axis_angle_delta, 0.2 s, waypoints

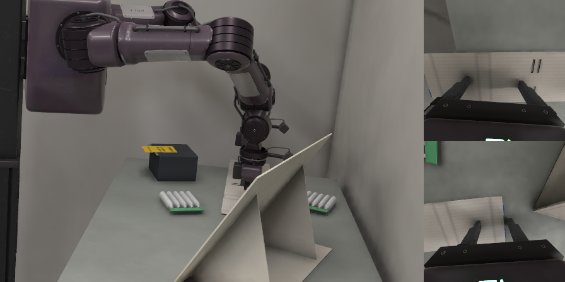R 493 -165 15, 0 -2 -100, -34 -94 2, 60. L 588 130 15, 0 0 -100, -42 -91 0, 110. Base. Camera -76 -1720 617, 27 93 -26, 96 -26 10

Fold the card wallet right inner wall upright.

right position: -1.5 0.6 -0.5; rotation: -0.27 0.42 -0.87 2.3; gripper: 6.0
left position: 0.0 0.0 -0.4; rotation: -0.92 0.30 -0.27 0.8; gripper: 11.0
base: 0.0 0.0 0.0
